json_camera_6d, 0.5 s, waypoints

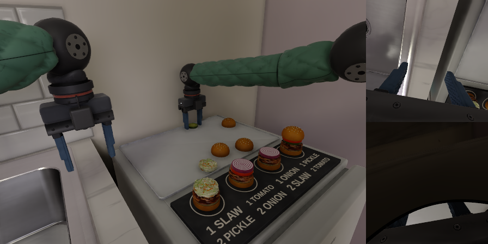R 44 9 833, 6 93 37, 82 -26 51, 59. L -188 71 395, 6 93 37, 82 -26 51, 69. Base. Camera 337, -5 -93 -37
{"right": {"position": [0.044, 0.009, 0.833], "rotation": [-0.569, -0.275, 0.775, 0.820, -0.256, 0.511], "gripper": 0.059}, "left": {"position": [-0.188, 0.071, 0.395], "rotation": [-0.568, -0.272, 0.777, 0.820, -0.256, 0.511], "gripper": 0.069}, "base": [0.000, 0.000, 0.000]}

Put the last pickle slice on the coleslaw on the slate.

{"right": {"position": [0.044, 0.009, 0.833], "rotation": [-0.567, -0.275, 0.776, 0.822, -0.253, 0.511], "gripper": 0.042}, "left": {"position": [-0.188, 0.071, 0.395], "rotation": [-0.562, -0.274, 0.780, 0.825, -0.254, 0.506], "gripper": 0.069}, "base": [0.000, 0.000, 0.000]}
